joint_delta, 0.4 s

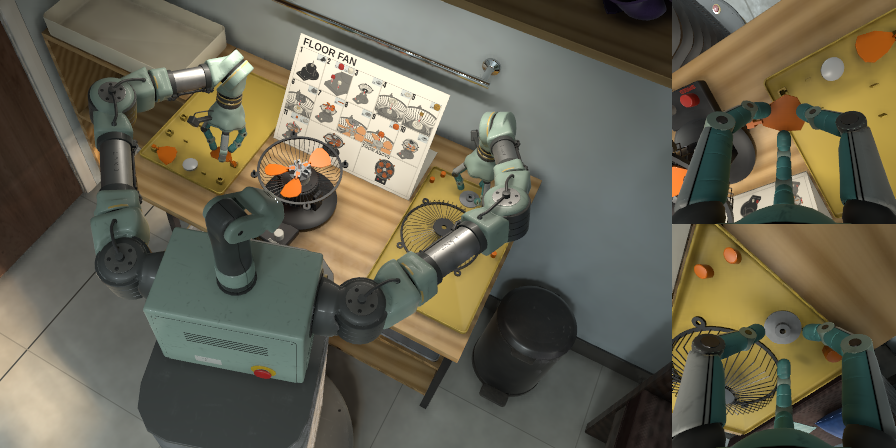R joints 95 48 -110 58 -106 93 -99, 585 -457 830, 0 0 -100, -17 -99 0, 50, tips 0 -33 147, 29 16 146, -28 16 147. L joints 100 28 -105 82 -114 117 87, 520 194 896, -21 14 -97, 28 96 7, 34, tips 0 25 146, 23 -13 147, -21 -12 146. Torso joints 288. Base. Camera -461 -213 2167, 54 6 -84, 18 -98 5

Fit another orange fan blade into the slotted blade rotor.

R500500500499500500499501t500499500i500500500m499500500 L585408541543473518456485t500478489i470517482m527516483 B500500500
